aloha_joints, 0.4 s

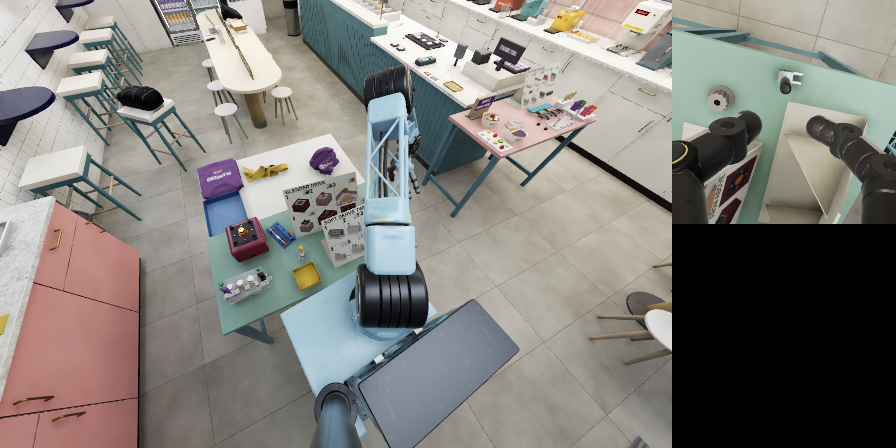R joints 31 63 -24 84 33 39 105, 579 -561 250, 0 -3 -100, -100 -9 1, 38, tips 0 -31 176, 30 125 156, 0 30 178, -30 125 157. Torso joints 867. Base. Camera 0 167 1165, 47 -28 -84, -51 -86 0
[0.545, 1.105, -0.423, 1.465, 0.583, 0.679, 1.839, 0.25, 0.000, -0.031, 0.176, 0.030, 0.125, 0.156, 0.000, 0.030, 0.178, -0.030, 0.125, 0.157, 0.867, 0.000, 0.000, 0.000]

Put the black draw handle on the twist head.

[0.558, 1.244, -0.409, 1.399, 0.657, 0.592, 1.922, 0.25, 0.000, -0.032, 0.175, 0.030, 0.125, 0.156, 0.000, 0.030, 0.178, -0.030, 0.125, 0.157, 0.867, 0.000, 0.000, 0.000]
